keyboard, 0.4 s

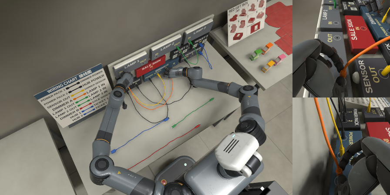R 149 1234 789, -45 61 65, -89 -23 -40, 0, tips 17 34 108, 25 55 110, 6 45 63, -14 43 56. L -133 1022 615, -38 63 68, -76 21 -62, 0, tips 17 -35 108, 25 -57 110, 6 -45 63, -14 -43 56. Base. Camera 1279, 0 90 43, 100 0 0

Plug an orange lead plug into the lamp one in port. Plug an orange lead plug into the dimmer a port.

R> a1 f2 w6 L> a2 r1 w6
